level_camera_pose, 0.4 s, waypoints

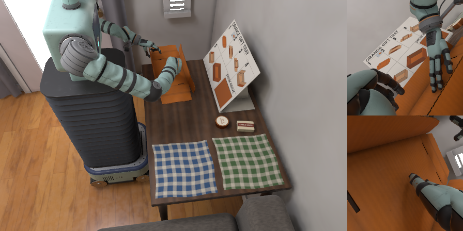R 6 1062 1066, 27 96 -7, -23 13 96, 26, tips 46 87 62, 23 121 80, 2 130 85. L -118 995 1213, 48 87 -12, -84 50 21, 45, tips 12 0 101, 13 -78 102, 5 -36 62. Base. Camera 1063, -1 79 61, 100 1 0
R501766517527596493477513596026t500500500i500500500m500500500 L470749553548587488416550521045t500500500i500500500m500500500 B500500500

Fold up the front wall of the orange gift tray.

R501768516528595488477519595011i500496505m510490510 L477748554548587488416550521041t500497500
